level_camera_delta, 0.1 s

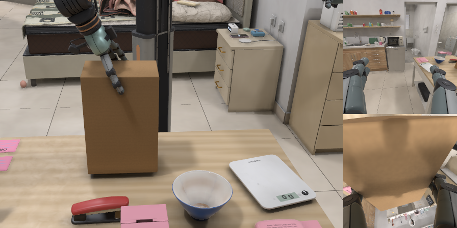R -129 393 982, 41 88 23, -11 -21 97, 126, tips 0 -76 143, 12 71 147, -12 69 147. L 679 298 1501, 3 7 -100, -100 8 -3, 126, tips 0 75 145, 12 -74 147, -12 -74 147. Camera 693, 1 46 89, 100 -3 0

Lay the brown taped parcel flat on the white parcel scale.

R500486500500500500488t500523507i500474506m500469504 L500500501500500500500
